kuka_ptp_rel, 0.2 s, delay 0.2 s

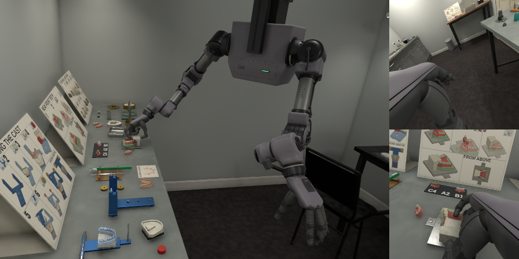R joints -39 45 103 1 -26 95, 337 -481 37, 29 34 -89, 70 -71 -4, 30, tips 16 15 109, 24 77 110, 5 43 75, -11 40 66, -27 37 60. L joints 21 8 80 -26 -78 72, 572 427 121, 16 -2 -99, -34 -94 -4, 96, tips 15 12 123, 26 -105 124, 5 -106 125, -16 -106 122, -40 -102 103. Torso joints 591. Base. Camera 1264 560 596, -77 -55 -33, -61 79 9

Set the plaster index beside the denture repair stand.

R: PTP_REL {A1 0.05, A2 -0.15, A3 -0.03, A4 0.01, A5 0.00, A6 -0.15}
R: GRIP(25.3)
R: SET_thumb({thumb_x 0.1, thumb_y 4.9, thumb_z -0.3})
R: SET_index({index_x -0.1, index_y -4.1, index_z 0.0})
